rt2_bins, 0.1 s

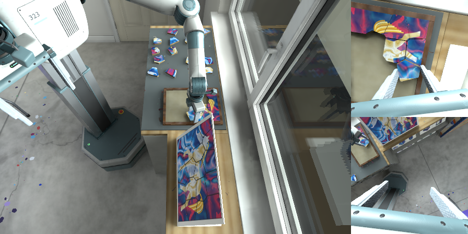R 458 -252 561, 0 0 -100, 0 -100 0, 128. L 659 213 43, 0 0 -100, 80 -60 0, 67. Base. Camera 905 -302 1004, -29 40 -87, 81 58 0

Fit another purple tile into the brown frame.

0 128 128 128 128 128 128 0 128 128 128 128 128 128 142 128 128 128
